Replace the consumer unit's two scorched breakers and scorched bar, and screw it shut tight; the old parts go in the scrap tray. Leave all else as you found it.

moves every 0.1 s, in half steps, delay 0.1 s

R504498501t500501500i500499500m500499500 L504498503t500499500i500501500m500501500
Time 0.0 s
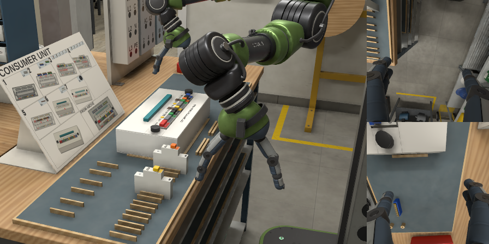C524 R496625628500600500403500525126t500425646i512574647m488574647e561544648 L529614438500600500597500475126t500575645i512426647m488426647e567557510

R501500504497500504500t500509500i500491500m500491500 L494496507495496503500t500491500i500509500m500509500
R500502508492500511500t500512500i500488500m500488500 L483494515490488510500t500488500i500512500m500512500
R500506520483500521500t500511500i500489500m500489500 L460492526480476518500t500489500i500511500m500511500
R499506533475498532500t500510499i500490499m500490499 L440488541472462527500t500489500i500511500m500511500
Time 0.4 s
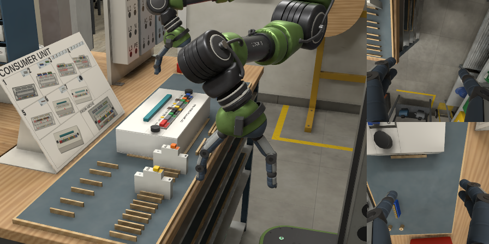C524 R496626628497600497403497525112t500435646i512564647m488564647e562546648 L526614439497600496598502479113t500566646i512436647m488436647e567558511

R505496552472490543500t500511500i500489500m500489500 L423482553464452533500t500489500i500511500m500511500
R516482569473480551500t500511500i500489500m500489500 L417478562463446539500t500489500i500511500m500511500
R530470580478468555500t500512500i500488500m500488500 L416476568465444542500t500489500i500511500m500511500
R540464584489454553500t500511500i500489500m500489500 L422476571466444544500t500489500i500511500m500511500
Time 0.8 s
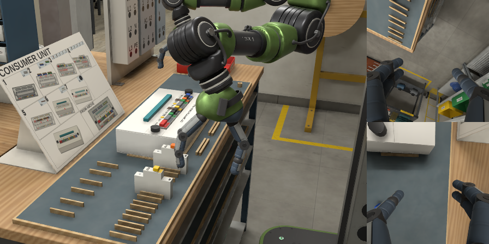C524 R496624637472594480405476520088t500447646i512552647m488552647e578560656 L512611448482594472598521505088t500553646i512448647m488448647e568563520

R540468580500442547500t500511500i500489500m500489500 L427476575470444545500t500489500i500511500m500511500
R537476569508434539500t500511500i500488500m500488500 L432476580476444546500t500489500i500511500m500511500
R531486556517428528500t500512500i500488500m500488500 L437476585482442547500t500489500i500512500m500512500
R526492540520424521500t500512500i500488500m500488500 L444478592488442549500t500488500i500512500m500512500
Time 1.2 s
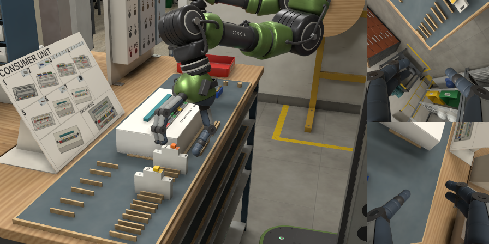C524 R502619650457584466414451488061t500460646i512539647m488538647e596569662 L499607461472581448582548531063t500541646i512460647m488460647e570567531

R522496529525420518500t500512500i500488500m500488500 L453480598494442548500t500488500i500512500m500512500
R521500517526416514500t500512500i500488500m500488500 L460482604500442549500t500487500i500513500m500513500
R521502506527412510500t500513500i500487500m500487500 L468488612508440549500t500487500i500513500m500513500
R519500496527408508500t500513500i500487500m500487500 L475494617515440546500t500487500i500513500m500513500
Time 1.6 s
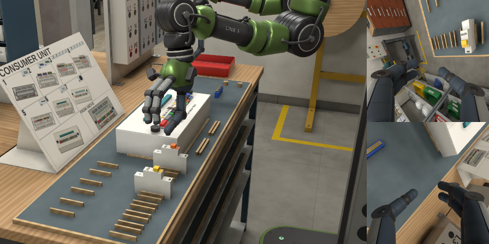C524 R506619655467585459437448442033t500474646i512525647m488525647e599571662 L489603478471570435549569553035t500526646i512475647m488475647e574570539

R517500489527404508500t500508497i500494498m500494498 L480500625523440544500t500495499i500504499m500504499
R514498481529404508500t500504500i500496500m500496500 L485506630532438542500t500486495i500511497m500511497
R512496474529404508500t500507497i500494498m500494498 L490510637539436539500t500495498i500504499m500504499
R511494468529404508500t500515494i500487496m500487496 L497514642546436534500t500487495i500511497m500511497
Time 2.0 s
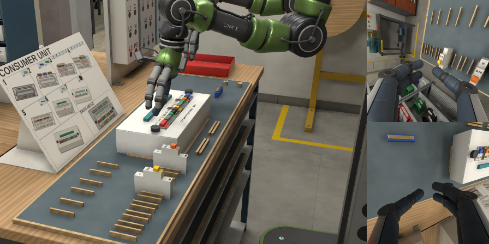C524 R509619652487591461483459410015t500484645i512516646m488516646e599571660 L486604500477572435507568573011t500513644i512485646m488485646e578572546

R510492461529402508500t500503499i500497499m500497499 L500518647551436529500t500504502i500499501m500499501
R509490455530402511500t500509496i500492497m500492497 L506522648556436524500t500496499i500504499m500504499
R507488448530404511500t500491505i500506503m500506503 L505524650562436517500t500507503i500496502m500496502
R507486440530404512500t500493504 L507526649565436510500
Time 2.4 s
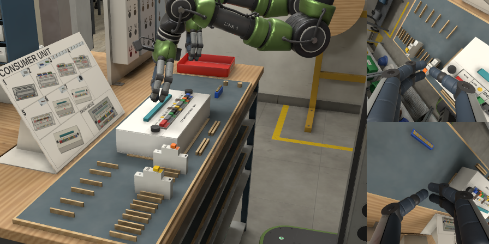C524 R510618645502597475540476411000t500494641i512508644m488508644e601571657 L485608526486587452465541584004t500510643i512489645m488489645e582573550

R503486435530410512500 L505524640565438503500
R504486431528416514500t500496501 L503524629564440497500
R505488440522432513500 L502522607554448495500
R506490452514448509500 L502518578540460494500
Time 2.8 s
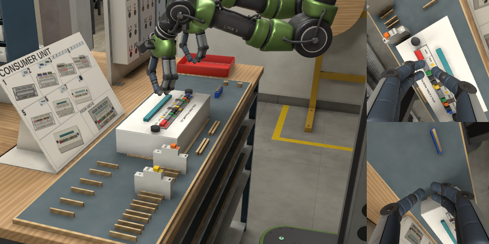C524 R510616634503600494582494443011t500485646i512513647m488513647e604572653 L486612551497599485434509575011t500515645i512487647m488487647e584574552

R504494470509470506500 L503512546526474495500
R503496486504486503500 L502504521513488499500
hold
hold
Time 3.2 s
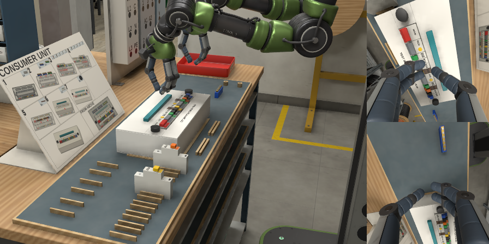C524 R511615629500600501591500459011t500485645i512513647m488513647e607572652 L486615559501600500424500565011t500515645i512487647m488487647e584574553

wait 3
R505498503 L504498501
L506498501
hold
hold
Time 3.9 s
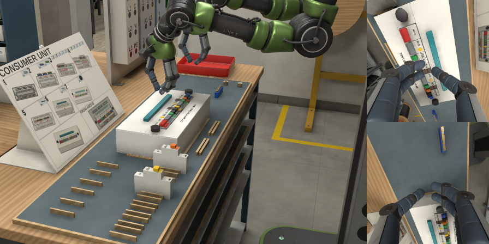C524 R511615629500600500591500458011t500485645i512513647m488513647e607573652 L486615559500600500424500565011t500515645i512487647m488487647e585574553

hold
E497500
E479498
E448496
E415494
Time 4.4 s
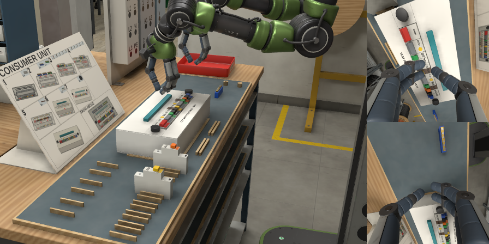C524 R511615630500600500591500458011t500485645i512513647m488513647e607573652 L486615559500600500424500565011t500515645i512487647m488487647e585574553

E393492
E389492
E405493
E438496
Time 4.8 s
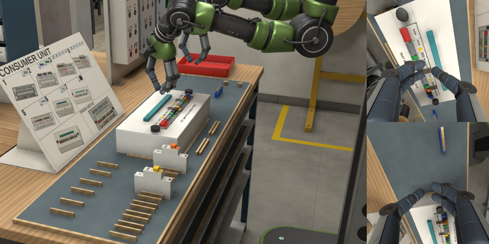C524 R511615630500600500591500458011t500485645i512513647m488513647e607573652 L486615559500600500424500565011t500515645i512487647m488487647e585574553

R503498501
hold
hold
hold
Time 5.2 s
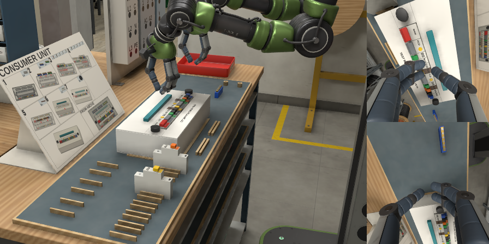C524 R511615630500600500591500458011t500485645i512513647m488513647e607573652 L486615559500600500424500565011t500515645i512487647m488487647e585574553

hold
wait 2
B500507501
B500520503
B500534504
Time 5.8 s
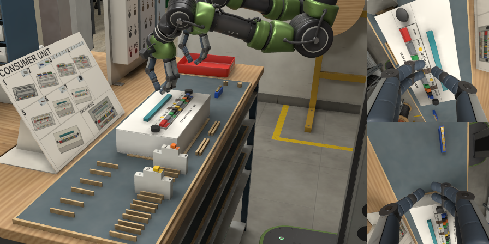C524 R511615629500600500591500459011t500485645i512513647m488513647e607573651 L486614559500600500424500565011t500515645i512487647m488487647e585574552

L499502487 B499544506
B499549507
B500547506
B500539505
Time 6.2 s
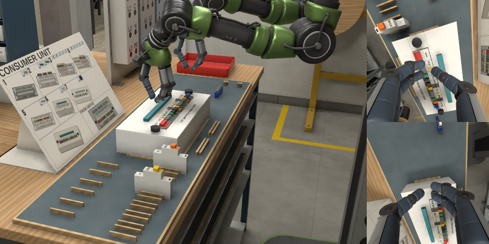C524 R506615610500600500592500460011t500485645i512513647m488513647e602572634 L483615539500600500423500563011t500515645i512487647m488487647e582574534

B500526504
hold
hold
hold
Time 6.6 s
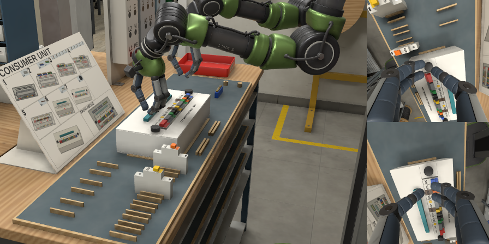C524 R503615595500600501592500461011t500485645i512513647m488513647e599573622 L480615524500600501422500563011t500515645i512487647m488487647e580574522

hold
hold
hold
hold
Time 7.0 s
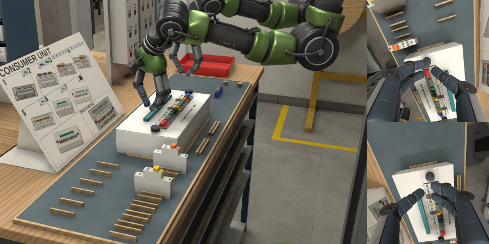C524 R504615599500600500592500461011t500485645i512513647m488513647e599573623 L481614528500600500422500563011t500515645i512487647m488487647e580574523

hold
hold
hold
hold
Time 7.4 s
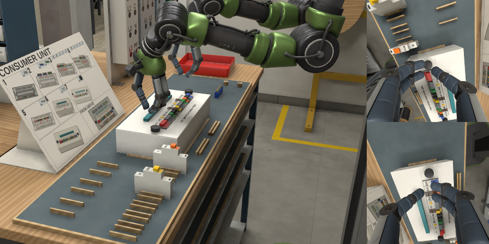C524 R503615597500600500592500461011t500485645i512513647m488513647e599573622 L481615526500600500422500563011t500515645i512487647m488487647e580574522

hold
hold
R502502499 L502502499
R503514501e498514501 L503512501e498514501
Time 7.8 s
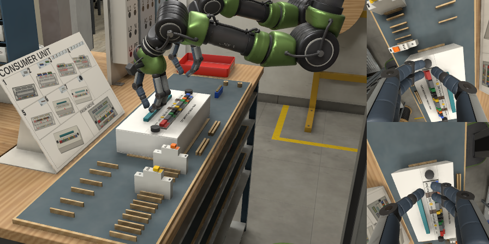C524 R503615598500600500592500461011t500485645i512513647m488513647e599573622 L481614527500600500422500563011t500515645i512487647m488487647e580574523

R503524503e498526501 L503524503e498526501
R503528503e497530499 L503526503e498530501
Re497520499 L503516501e497520499
hold
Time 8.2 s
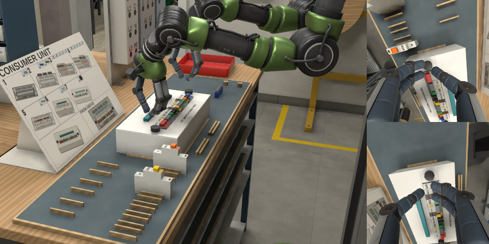C524 R504618598500600500592500461011t500485645i512513647m488513647e599576623 L481618527500600500422500563011t500515645i512487647m488487647e580578523

hold
L503498501
hold
hold
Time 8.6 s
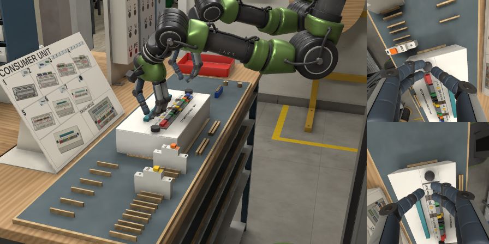C524 R503619597500600500592500461011t500485645i512513647m488513647e599577622 L481619526500600500422500563011t500515645i512487647m488487647e580579523

R508508510500530500500 L508506510500532500500
R514518518500562500500 L514516518500564500500
R518526523500584500500 L516526522500588500500
R517530521501590502500 L515530520500594500500
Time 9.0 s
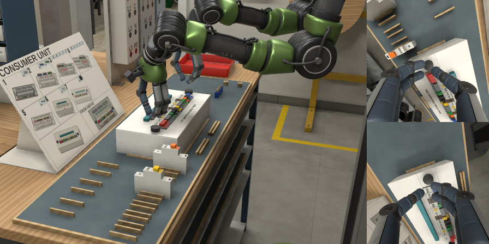C524 R505621599500600500581499442011t500485645i512513647m488514647e599577622 L482621528500600500438500579011t500515645i512487647m488487647e579578522

R512528512501590502500 L510528513502594499500
R507526506500592500500 L508526508502596499500
R503528503500608500500 L503528503502612499500
R503530501502612499500 L503528503502612499500
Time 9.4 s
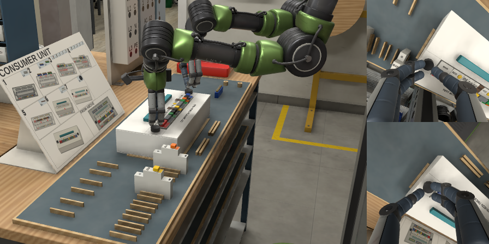C524 R507626601500600499538499407011t500485645i512514647m488514647e594575620 L484626530500600499492501600011t500515645i512487647m488487647e572577522

R503522501502542499500 L501522502502542499500
R501514502502452499500 L501512502500452500500
R503512503500384500500m500503502 L503506501498384501500
R504510505502358499500 L503504501498358501500t500500501
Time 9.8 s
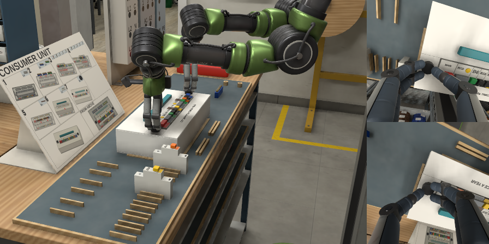C524 R506629601499600499524500403010t500485645i512514647m488510644e589573618 L483629530500600500507500600011t500515645i512486647m488487647e567575521

R506510504502350499500m500507504 L500506500500350500500i500499500m500499500
R503510503502350499500m500508504 L500506500501350502500
R503508503501354502500m500510505 L499504498501354502500t500501501
R503506503501366502500m500511505 L499502498499366503500t500501502
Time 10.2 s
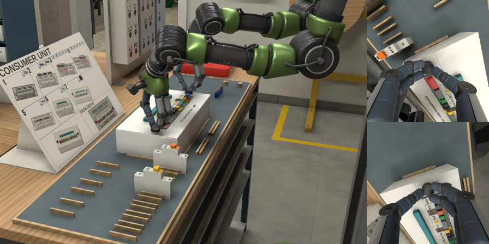C524 R506629601501600499590498457009t500485645i512514647m488508644e601578623 L484629530501600500427501569012t500514645i512486647m488486647e580579523

R502498504502436504500m500513506 L499494498499436503500
R502488504501524502500m500514506 L500484500499524503500
R503484503501596502500m500514505 L502480499501596502500
R503486501501630502500m500512504 L501484502501630502500t500501500
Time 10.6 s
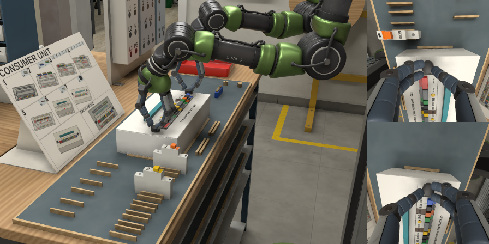C524 R506628601501600499598498482013t500485645i512514647m488516648e605579626 L484628530501600500412501548013t500515647i512486647m488486647e585580524

R502490499503642503500m500499499 L501490502501642502500t500500499
R501494502503646501500m500494497 L503494501503646501500
R501504502503648501500m500492497 L503504501503648501500
R502516504503646501500 L503516501502646499500
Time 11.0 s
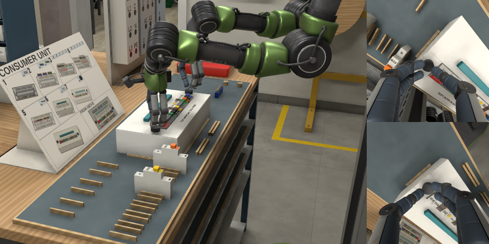C524 R507627601500600499551499414014t500485645i512514647m488518648e597576621 L484627530500600499478501598013t500515646i512486647m488486647e575578522

R502520504503586501500 L503520503502586499500
R502514504502488499500 L502514504502490499500
R503506501502406499500 L503508501501406497500
R503506501500364500500 L503506501499364498500
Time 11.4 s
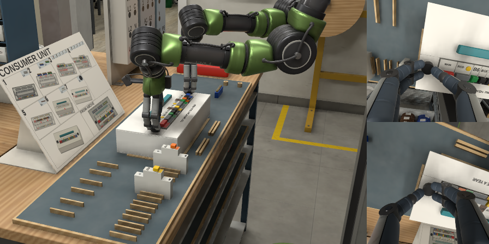C524 R506629601500600499517499401013t500484645i512514647m488514647e589573618 L483629530499600500514500599012t500514645i512486647m488485647e567575521

R503506501502352499500 L500506500500352500500
R501506502500350500500 L500506500498350501500
R501506502501352502500t500502500 L499506498499352503500
R503504501499358503500 L499504498499356503500t500502501
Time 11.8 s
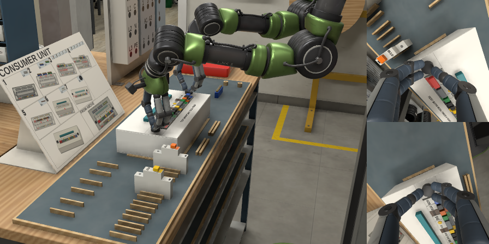C524 R506629601502600499586498449013t500484645i512514647m488513646e600577623 L483629530501600500434501575012t500514645i512485647m488485647e579578523

R503498501500402504500 L499498498500402504500
R503488501502490504500t500503500 L500488500502490504500t500502502
R503480501501570502500 L502480499501570502500
R501480502501620502500 L502480499501620502500
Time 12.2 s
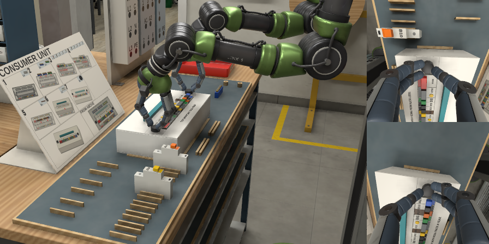C524 R507628601501600500599499488013t500484646i512514647m488514647e606579626 L484628530501600500409501542013t500516646i512485647m488485647e586580524

R501488502501640502500 L503488501501640502500t500500499
R501494502501646502500t500499500 L501494502501646502500t500499499
R501500502503648501500 L502500504501648502500
R501512502503648501500 L501512502502648499500
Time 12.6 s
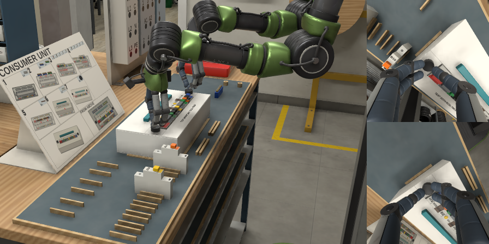C524 R507627601500600499558499419011t500486646i512514647m488514647e598577622 L484627530500600499470501595013t500516646i512485647m488485647e577578522

R501520502502618499500 L503520501502618499500
R501518502502528499500 L503516501501528497500
R503510501502436499500 L503510503501436497500
R503506503500376500500 L504506500499376498500
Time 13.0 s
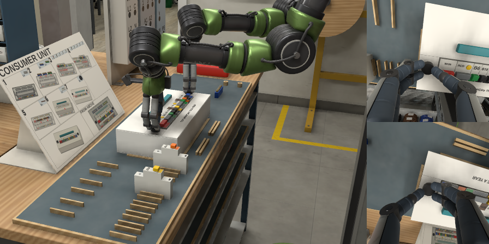C524 R506629601500600500511500401012t500485646i512514647m488514646e588573617 L483629530500600500520500598012t500515645i512485647m488485647e566575521

R503506503500356500500 L503506501500356500500m500501500
R503506501500350500500 L500506500498350501500
R503506501501352502500 L498506501498352501500
R503506501501356502500 L499504498499356503500i500501500
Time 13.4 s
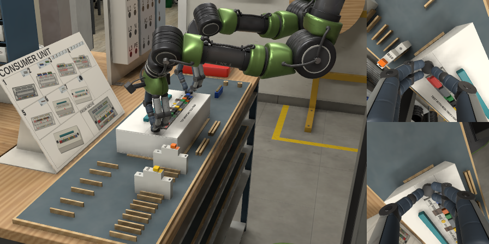C524 R506629601501600499581499442013t500484646i512514647m488514646e599577622 L484629530501600500441501580012t500515645i512485647m488486647e578578522

R502504499501368502500 L499502498499368503500
R500504500500408504500 L499502498500408504500t500501501
R500504500500452504500t500502499m500501501 L499504498500452504500
Rt500502499
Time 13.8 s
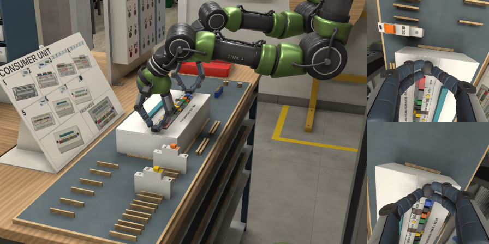C524 R506629601500600500600500507013t500484646i512514647m488514646e606579627 L483629530501600500403501524012t500514645i512486647m488486647e586580524

Lt500502501
Rt500502500
R503502501500506500500 L500500500500506500500
R503492503500542500500t500503500 L502492499500542500500
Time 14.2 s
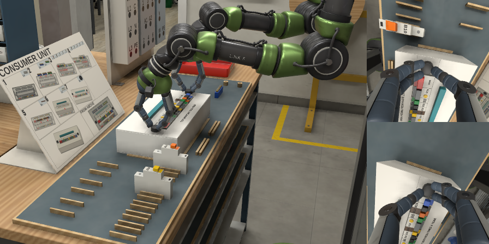C524 R506629601500600500599500510013t500484645i512514647m488514647e606579627 L483629530500600500402500521012t500514645i512486647m488486647e587580524

R503482503500586500500i500499499m500501500 L502482499500586500500
R503482503500622500500m500501500 L503480501500622500500t500502501
R501486502501638502500 L501484502501638502500t500501500
R500492500501646502500t500499500i500501500m500499500 L501492502501646502500t500499500
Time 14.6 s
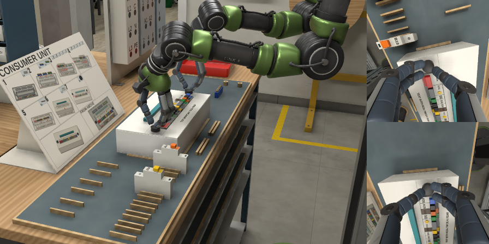C524 R507627601501600499591499459010t500487645i512513646m488515647e604578625 L484627530501600499426501567013t500516646i512486647m488486647e584579523

R500496500503648501500t500498500m500499500 L501496502503648501500t500499499
R501506502503648501500 L503508501502648499500
R503518501502640499500 L503518501502640499500
R503520501502566499500 L503520503502566499500
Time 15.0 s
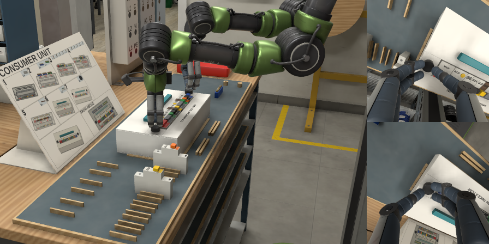C524 R507628601499600499526499403012t500485645i512514646m488514647e593575619 L484627530499600499505501600012t500515645i512486647m488486647e571577521

R501512502502470499500 L502512504501470497500
R503506503500394500500 L503506501499394498500
R503506503500360500500i500500501 L503506501499362498500t500501501
R503506501502352499500 L502506499500352500500
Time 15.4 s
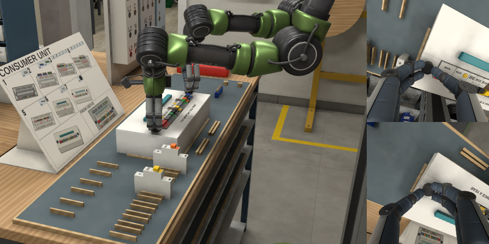C524 R506629601500600499540499408012t500485645i512514646m488514647e592574619 L484629530500600500490500600011t500514645i512486647m488486647e570576521

R501506502502350499500 L500506500500350500500
R503506501500354500500 L499506498498352501500t500501502
R503504501499360503500m500501500 L499504498499358503500
R501498502500418504500 L500496500500418504500t500502502
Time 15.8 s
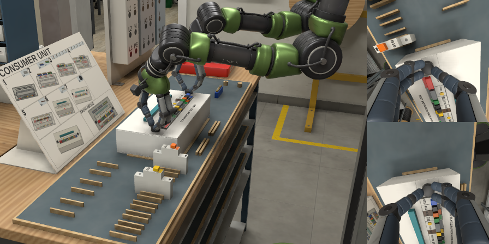C524 R506629601502600500596498473013t500484645i512514647m488513646e602578624 L483629530502600500417501555011t500514645i512486647m488486647e582579523

R501486502500506504500t500502500 L500486500499508503500
R501480502501584502500 L502482499498586501500
R500482500500626500500 L500484500501626502500
R500490500501642502500 L502490499501642502500t500500499
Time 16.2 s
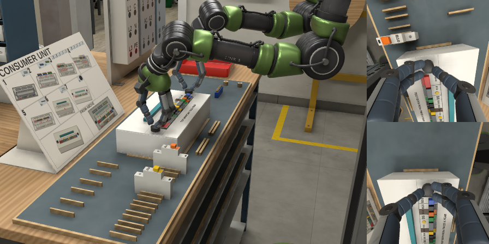C524 R507627601501600500594499467012t500485645i512514647m488514646e605579626 L484627530501600499420501561013t500516647i512486647m488486647e584579524

R501494502501646502500 L503494501503646501500t500499499
R503502501503648501500t500499500 L503502503503648501500
R503514503502648499500 L503514501502648499500
R503520503502602499500 L503520503502602499500
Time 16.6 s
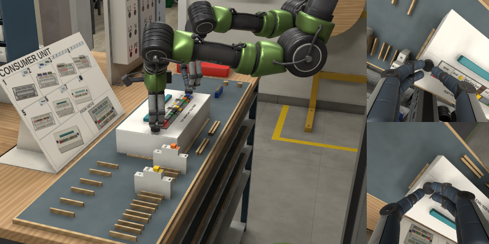C524 R507627601500600499534499406012t500485645i512514647m488514646e594575620 L484627530500600499496501600012t500515646i512486647m488486647e572577522

R502516504502508499500 L501516502502508499500
R503508501500420500500m500499500 L503508501499420498500
R503506501500370500500 L503506501499370498500
R503506501500354500500t500501500i500499500 L503506501499354498500
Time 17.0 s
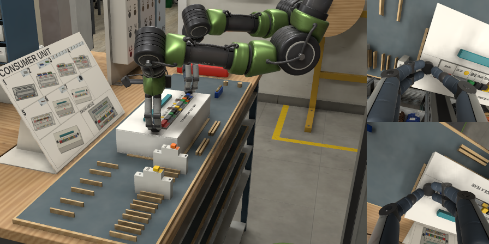C524 R506629601500600499532499405013t500484645i512515647m488514646e590574618 L484629530500600500498500600011t500515645i512486647m488486647e568576521

R501506502502350499500 L500506500498350501500
R501506502501352502500 L499506498498352501500t500501501
R503504501501358502500t500502500 L499506498499356503500
R503500501500388504500m500500501 L499500498500388504500
